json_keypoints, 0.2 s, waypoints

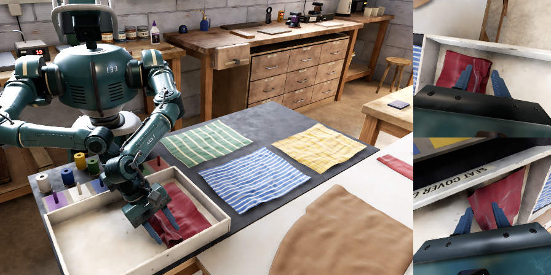R 507 98 41, 16 41 -90, -32 88 34, 44. L 664 153 41, 26 43 -86, 32 -88 -35, 44. Base. Camera 1233 86 651, -83 25 -50, 28 96 2
{"right": {"points": [488.4, 49.0, 148.7, 517.6, 69.9, 29.9, 497.1, 126.1, 51.8]}, "left": {"points": [633.9, 100.7, 144.4, 674.7, 124.5, 29.6, 654.3, 180.8, 51.6]}, "base": [0.0, 0.0, 0.000]}

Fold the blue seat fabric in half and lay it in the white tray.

{"right": {"points": [493.9, 32.4, 153.2, 523.0, 53.4, 34.4, 502.6, 109.6, 56.4]}, "left": {"points": [639.6, 83.7, 149.0, 680.6, 107.5, 34.2, 660.1, 163.7, 56.3]}, "base": [0.1, -0.1, 0.000]}
